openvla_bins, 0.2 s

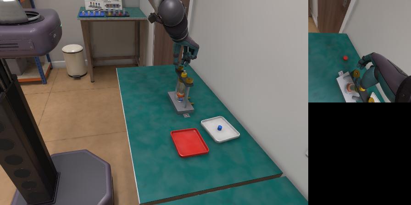R 107 -154 767, -5 80 59, 69 -40 61, 33, tips 14 23 124, 23 70 125, 6 71 125, -10 41 66, -21 39 59. Base. Camera 485, 5 -81 -59

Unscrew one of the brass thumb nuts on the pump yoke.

128 128 128 123 198 179 87 128 128 128 128 128 128 128 128 128 128 128 128 128 128 128 128 128 128
